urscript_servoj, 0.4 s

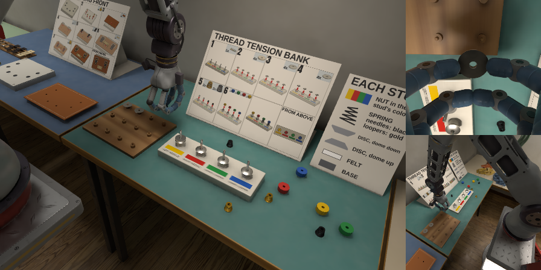R joints -4 46 111 1 24 3, 689 37 92, 0 0 -100, 100 1 0, 25, tips 18 -20 131, 18 21 131, -18 5 130, -18 -7 130. Torso joints 573. Base. Camera 120 -429 575, 68 40 -62, 55 -84 6
servoj([-0.0701, 0.7973, 1.9291, 0.0106, 0.4179, 0.0494])
rq_move(205)
set_thumb([0.018, -0.020, 0.131])
set_index([0.018, 0.021, 0.131])
set_middle([-0.018, 0.005, 0.130])
set_ring([-0.018, -0.007, 0.130])
set_torso([0.573])
set_base([0.000, 0.000, 0.0000])

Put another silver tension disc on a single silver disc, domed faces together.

servoj([0.0930, 0.7657, 1.9939, 0.0024, 0.3884, -0.1059])
rq_move(235)
set_thumb([0.018, -0.015, 0.129])
set_index([0.018, 0.014, 0.128])
set_middle([-0.018, 0.000, 0.128])
set_ring([-0.018, -0.003, 0.127])
set_base([0.000, 0.000, 0.0001])
